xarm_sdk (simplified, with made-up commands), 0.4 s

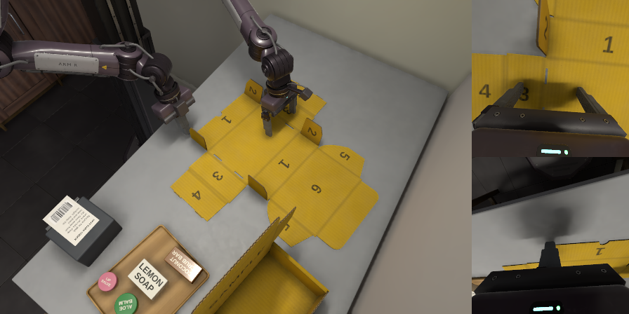R 291 -106 26, 35 -1 -94, 3 100 0, 0. L 483 115 17, 22 0 -98, -3 -100 0, 108. Base. Camera 760 -434 834, -32 38 -87, 76 65 1
right.set_servo_cartesian([290.8, -106.3, 26.0, -179.8, 20.5, 178.4])
right.set_gripper_position(0)
left.set_servo_cartesian([482.6, 114.5, 16.6, -179.9, -12.6, -1.5])
left.set_gripper_position(835)
base.move(0.0, 0.0, 0.0)

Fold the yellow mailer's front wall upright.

right.set_servo_cartesian([316.2, -106.6, 61.3, -179.9, 20.3, 178.4])
right.set_gripper_position(3)
left.set_servo_cartesian([478.4, 114.4, -0.4, -178.4, -11.9, -3.3])
left.set_gripper_position(836)
base.move(-0.1, 0.1, 0.0)
